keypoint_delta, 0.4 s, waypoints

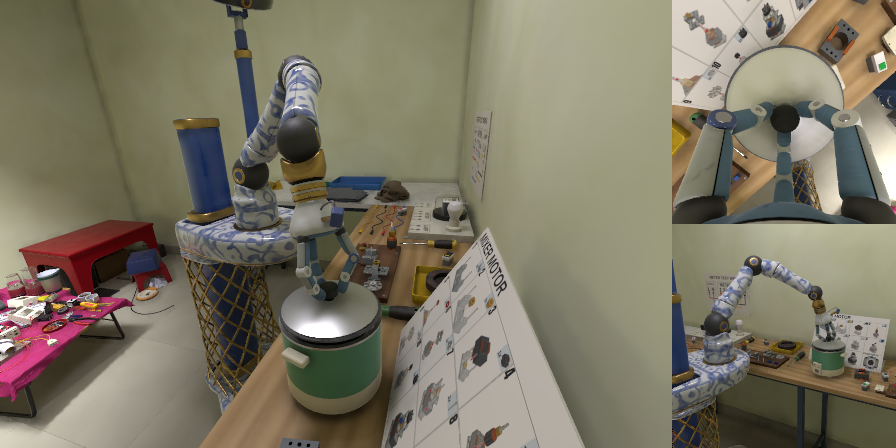R -27 269 444, 15 95 -29, -99 16 3, 29, tips 0 -21 147, 20 12 146, -19 11 146. Base. Camera 467, -2 33 94, 100 5 0

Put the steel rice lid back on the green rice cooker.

R500500500506500499494502499t500496500i503501500m497502500 B500500500
